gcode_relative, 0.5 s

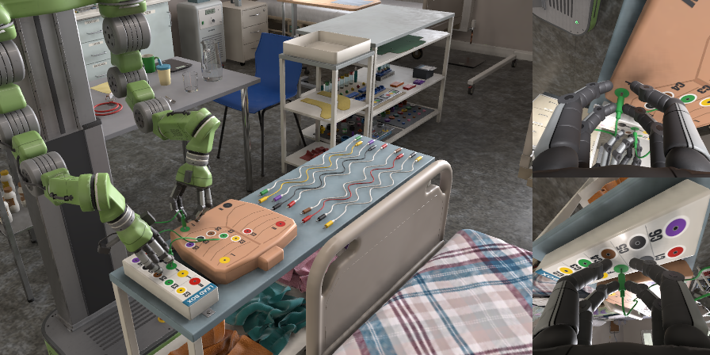R 592 -116 72, 17 44 -88, -91 41 2, 23, tips 18 -20 146, 18 19 147, -18 12 145, -18 -10 145. L 492 45 74, 4 -36 -93, 91 39 -11, 23, tips 18 19 147, 18 -20 147, -18 -13 146, -18 9 144. Base. Camera 1508 -679 855, -62 63 -48, 73 69 -3

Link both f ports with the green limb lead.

T1 G91 G1 X0.3 Y-0.6 Z-3.9 A-9.6 B3.2 C-0.6 S23.1
T2 G91 G1 X-0.2 Y0.9 Z-6.6 A3.4 B1.3 C0.0 S22.8
